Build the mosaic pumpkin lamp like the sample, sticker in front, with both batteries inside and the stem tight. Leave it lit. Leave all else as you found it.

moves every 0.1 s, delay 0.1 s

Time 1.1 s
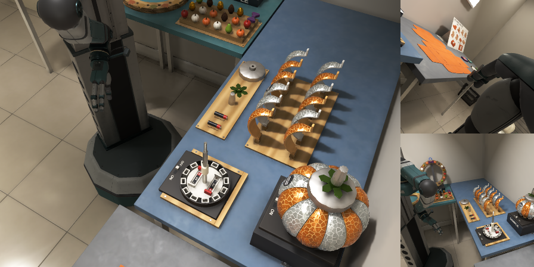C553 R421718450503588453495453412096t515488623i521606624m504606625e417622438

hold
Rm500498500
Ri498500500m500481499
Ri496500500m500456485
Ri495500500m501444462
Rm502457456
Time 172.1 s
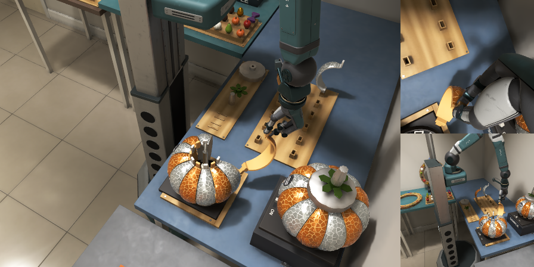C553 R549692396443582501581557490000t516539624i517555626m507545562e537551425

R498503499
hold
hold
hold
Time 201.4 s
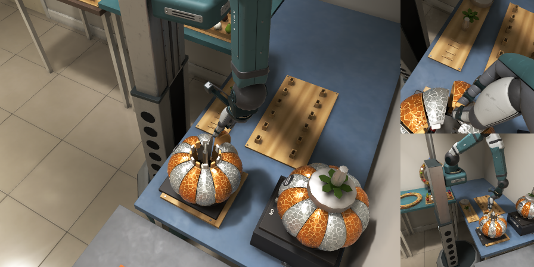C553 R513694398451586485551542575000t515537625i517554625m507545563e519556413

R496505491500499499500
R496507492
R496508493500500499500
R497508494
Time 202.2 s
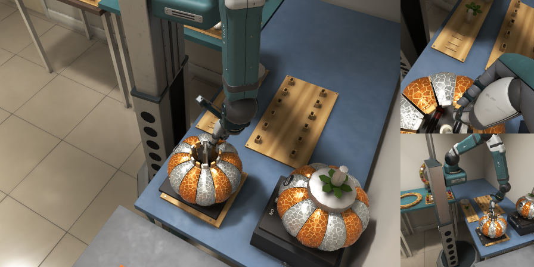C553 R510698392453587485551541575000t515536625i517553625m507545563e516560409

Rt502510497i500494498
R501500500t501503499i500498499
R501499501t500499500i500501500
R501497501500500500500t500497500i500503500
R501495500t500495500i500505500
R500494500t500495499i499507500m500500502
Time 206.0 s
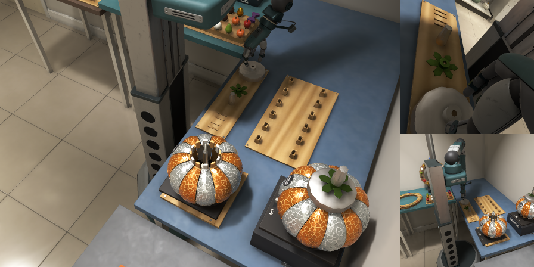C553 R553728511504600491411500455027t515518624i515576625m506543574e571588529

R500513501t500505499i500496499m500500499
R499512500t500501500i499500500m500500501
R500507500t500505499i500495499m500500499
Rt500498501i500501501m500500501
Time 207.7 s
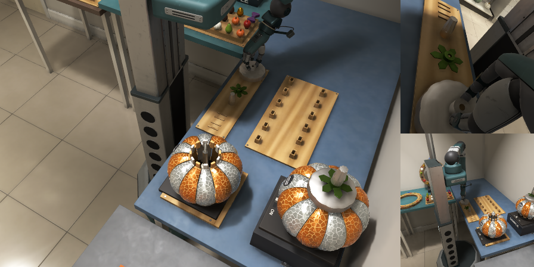C553 R553734511504600491411500454010t515529624i515563625m506544572e571594529

Rm500500497
Rm500500497
hold
R499494498t501516495m500500497
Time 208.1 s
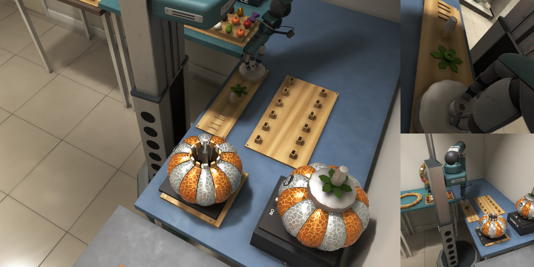C553 R553734511504600491411500454009t516529624i515563625m506544568e571594529

R499484496500501500500
R496476488500504500500m500500497
R491473475500509500500
R487472463500514500500
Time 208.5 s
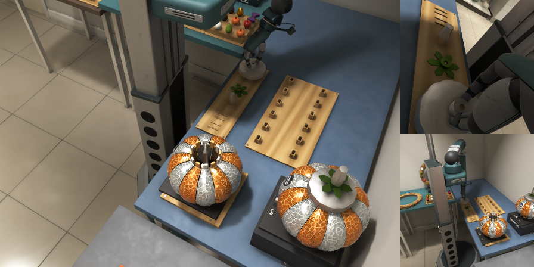C553 R553728509504600492410500457009t516529624i515563625m506544565e572587527

R484471457500517500500m500501498
R483469454500521500500
R483469454499525500500
R482470454499529501500
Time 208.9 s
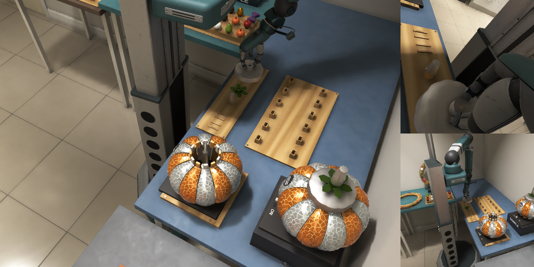C553 R546715491502600491402501481010t516529624i515563625m506545563e578574506

R482471454499532501500
R482472454499535500500
R482473453499537500500
R482474452500538501500
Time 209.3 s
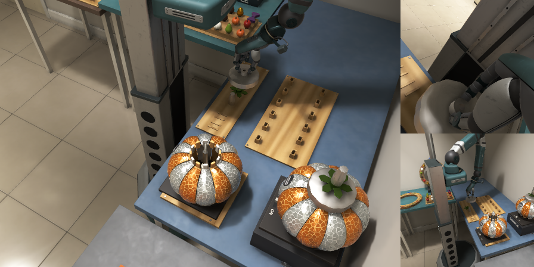C553 R538702470498600491404500529010t516529624i515563625m506545563e574562468

R482475452500538501500
R483476452499535501500
R483477451499532500500
R483478451499529501500
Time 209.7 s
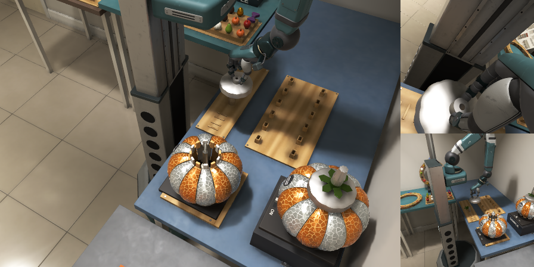C553 R529691448493600495435499576010t516529624i515563625m506545563e550551436

R483478450499526501500
R483478450499522501500
R484478450499519501500
R484478449499516501500
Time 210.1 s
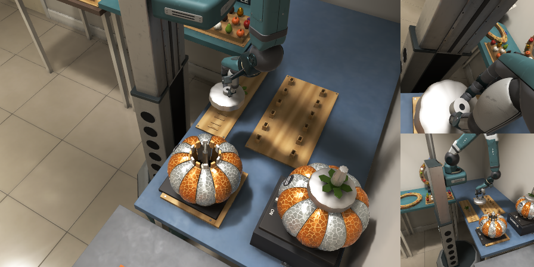C553 R520681427492600498470500595010t516529624i515563625m506545563e526545425

R484478449499514500500
R483481449500512500500
R483485448500511501500
R484492451499509501500
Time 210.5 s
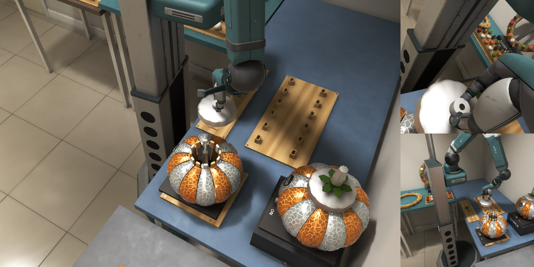C553 R511672404491600500492500600010t516529624i515563625m506545563e513544421

R487499457499507500500
R491506470500504500500
R497512484500502500500
R500512494
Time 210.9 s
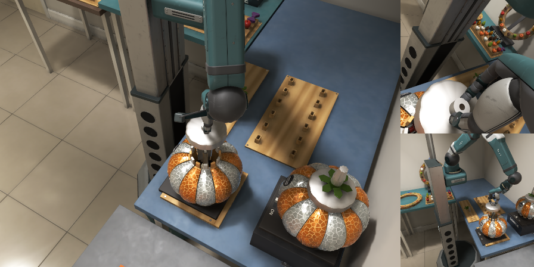C553 R504671386491600501503499600010t516529624i515563625m506545563e507552414

R501506499
hold
Rt500516496
hold
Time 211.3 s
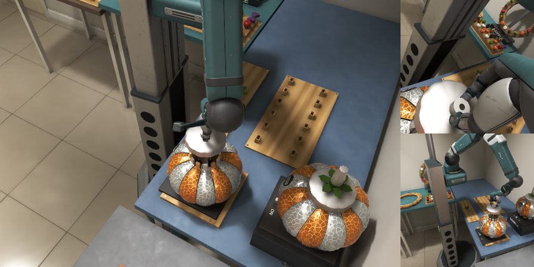C553 R504674384491600501504500600010t516529624i515563625m506545563e507554412

R501502500
R500506500
R500509500
R500510500
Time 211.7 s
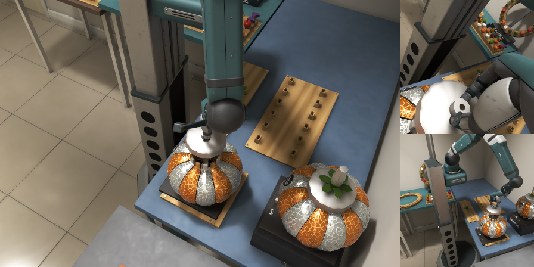C553 R504676384491600500504500600010t515529625i515563625m506545563e507555411

R500512500
R500516500
R500519500
R500519500
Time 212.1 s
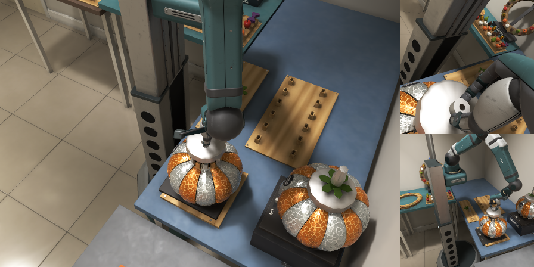C553 R504682384491600501504500600010t515529625i515563625m506545563e507559409

R500518500
R500517500
R500512500
hold
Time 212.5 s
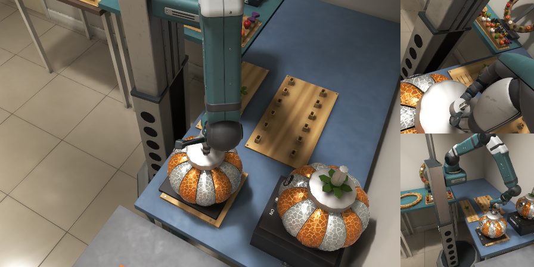C553 R504690384491600501504500600010t515529625i515563625m506545563e507566405

R500500501
hold
hold
R500500500t500508498i501492498
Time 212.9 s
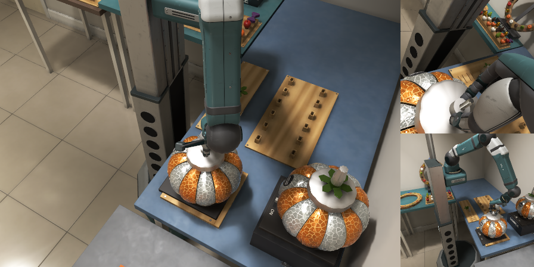C553 R504692384491600501504500600010t515529625i515563625m506545563e508566405

Rt500499500i500499500
Rt500498500i500502500
Rt500496500i500504500
Rt500493500i500508500m500500502
Ri500508500m500497504
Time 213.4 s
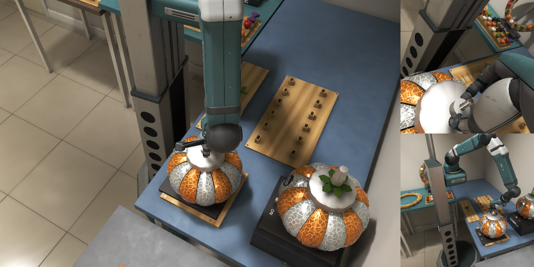C553 R504692384491600500504500600014t515527625i515565626m506545563e507566405

Rt500496500i500505500m500499509
Rt500499500i500501500m500499509
hold
Rm500500502
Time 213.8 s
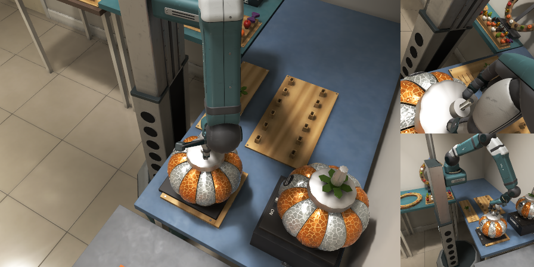C553 R504692384491600501504500600022t515521625i515572626m506543570e507566405

Rm500501502
R500499500
hold
R500498500
R500493500
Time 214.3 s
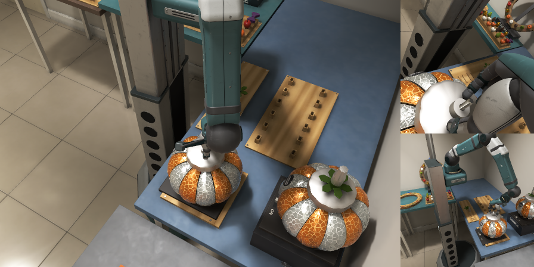C553 R504691384491600501504500600022t515521625i515572626m506544574e507566405

R500485500
R500482500
R500483500
R500488500
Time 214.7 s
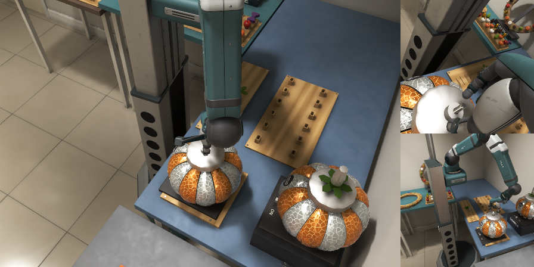C553 R504686384491600500504500600022t515521625i515572626m506544574e507562407

R500495500
hold
hold
Ri500501500
Rt500493501i499510501
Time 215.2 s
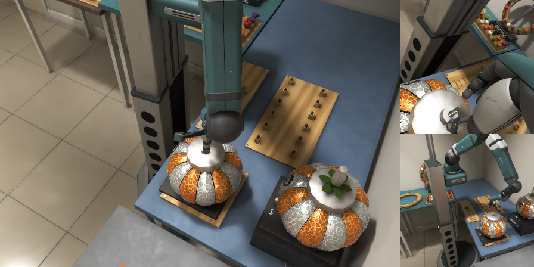C553 R504683384491600500504500600022t515521625i515572626m506544574e507560408

Rt501481501i500519501
Rt501473500i500528499
Rt501474498i501524497
Rt500483497
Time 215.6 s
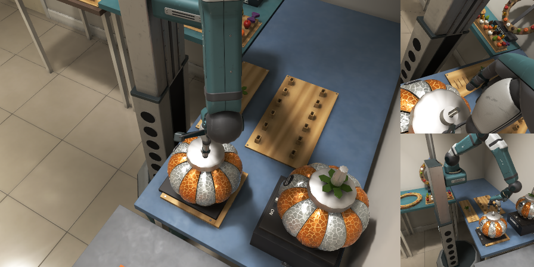C553 R504683384491600501504500600055t515500626i515596626m506544574e507560408

hold
hold
hold
R510499509500497500500t500511501i500487501
R519500521500494500500t500511501
